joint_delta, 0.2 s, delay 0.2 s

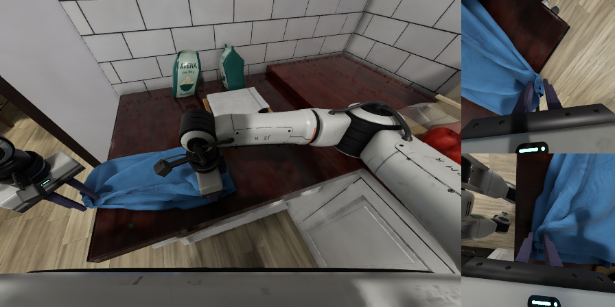R joints 79 4 -89 100 -100 92 -10, 345 56 874, 0 0 -100, 96 28 0, 26. L joints -19 74 19 126 73 -98 89, 317 422 878, 3 6 -100, -86 51 0, 29. Torso joints 358. Base. Head 0 52. Camera 146 0 1321, 62 0 -78, 0 -100 0

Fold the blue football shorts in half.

R500502500504500500502493 L500500500500500500500492 B500500500 E500500
